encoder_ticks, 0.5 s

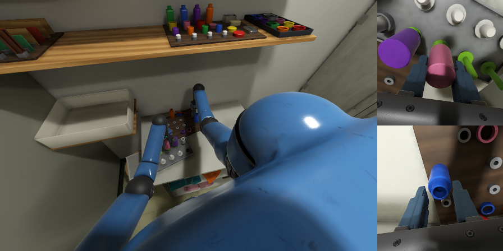R joints 31 43 51 0 -95 -20, 588 -525 909, 0 0 -100, 20 98 0, 38. L joints -43 41 57 0 -97 47, 505 -186 914, 0 0 -100, -6 100 0, 39. Torso joints 719. Base. Head -38 52. Camera 89 -47 1638, 48 -38 -79, -62 -78 0
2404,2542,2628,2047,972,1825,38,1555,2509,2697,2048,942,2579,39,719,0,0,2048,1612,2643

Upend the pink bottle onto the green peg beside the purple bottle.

2407,2544,2602,2053,996,1823,18,1554,2508,2680,2048,961,2580,53,720,0,0,2048,1612,2643
